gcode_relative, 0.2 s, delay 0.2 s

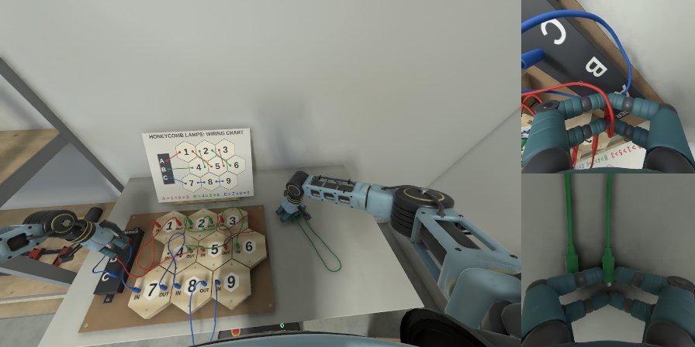R 488 -162 -8, 2 1 -100, -45 89 0, 9, tips 18 -12 108, 19 13 108, -19 6 109, -19 -6 109. L 397 452 58, 14 -15 -98, 71 71 -1, 0, tips 19 4 110, 19 -6 110, -19 -9 110, -19 9 110. Base. Head -5 48. Camera 131 -4 671, 67 -6 -74, -9 -100 0

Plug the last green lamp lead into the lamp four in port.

T1 G91 G1 X0.3 Y0.0 Z-0.2 A0.0 B0.0 C0.0 S0.0
T1 M100 (thumb) 0.0 1.0 -1.0
T1 M100 (index) 0.0 -1.0 -1.0
T1 M100 (middle) 0.0 -1.4 -1.2
T1 M100 (ring) 0.0 1.4 -1.2
